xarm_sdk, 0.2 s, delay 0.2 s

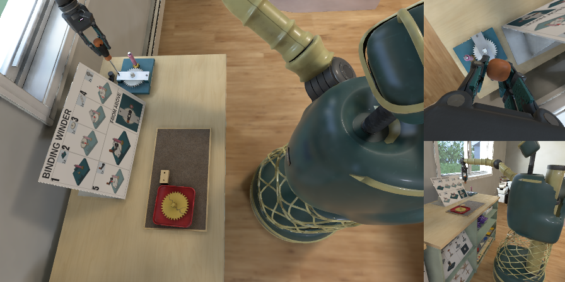R 897 -405 961, -22 22 -95, 71 70 0, 31. Base. Camera 395 270 1668, 8 -37 -93, -100 -2 -8
arm.set_servo_cartesian([896.6, -404.8, 960.9, -179.7, -18.0, 134.3])
arm.set_gripper_position(235)
base.move(0.0, 0.0, 0.0)

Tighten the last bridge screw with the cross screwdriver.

arm.set_servo_cartesian([896.0, -403.9, 952.4, -179.7, -17.9, 124.3])
arm.set_gripper_position(173)
